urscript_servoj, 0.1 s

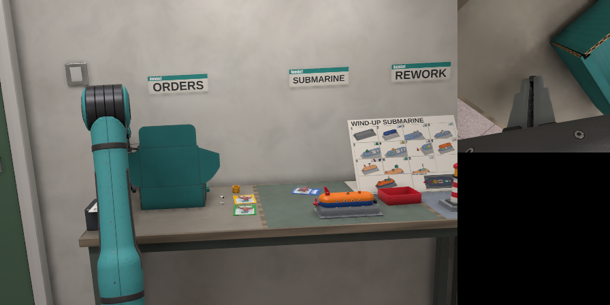R joints 4 12 97 -9 78 -141, 734 -85 854, -13 -15 -98, -64 -74 20, 3. Base. Camera -933 0 1310, 94 -27 -20, -29 -96 -5
servoj([0.0739, 0.2083, 1.6944, -0.1641, 1.3589, -2.4548])
rq_move(249)
set_base([0.000, 0.000, 0.0000])

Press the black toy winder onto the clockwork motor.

servoj([0.1166, 0.1902, 1.5992, -0.1001, 1.4869, -2.1953])
rq_move(255)
set_base([0.000, 0.000, 0.0001])
